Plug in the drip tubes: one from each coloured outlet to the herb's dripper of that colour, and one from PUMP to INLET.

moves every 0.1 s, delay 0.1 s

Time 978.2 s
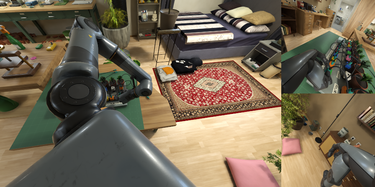C555 R621585235500600500557500418028t517516608i527577609m506544575r487540567e603515171 L463636341448555565566478572000t517465607i525443609m506455564r486457556e451546346 E543554

L493500498509495508500e510509503
L495500499506497505500e508505502
hold
hold
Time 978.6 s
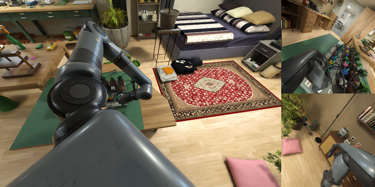C555 R621585235500600500557500418028t517516608i527577609m506544575r487540567e603515171 L461636341440544567565477572000t517465607i525443609m506455564r486457556e455549347 E543554

hold
hold
hold
hold
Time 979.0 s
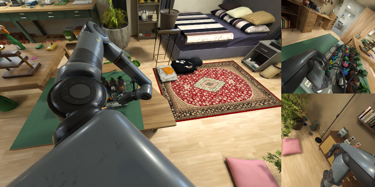C555 R621585235500600500557500418028t517516608i527577609m506544575r487540567e603515171 L461636341441544567565477572000t517465607i525443609m506455564r486457556e454549347 E543554

hold
hold
hold
L493503504501501503500
